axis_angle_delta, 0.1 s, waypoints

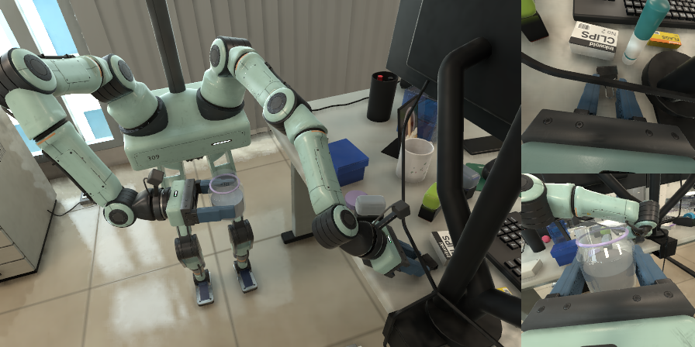R 390 50 142, 23 97 -1, 97 -23 0, 72. L 587 389 18, 18 78 -60, 97 -22 0, 28. Camera 914 0 619, -76 18 -63, 28 96 -7

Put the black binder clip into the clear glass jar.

right position: 0.0 0.0 0.0; gripper: 6.2
left position: 0.0 -0.1 0.0; rotation: 0.05 -0.03 -1.00 0.3
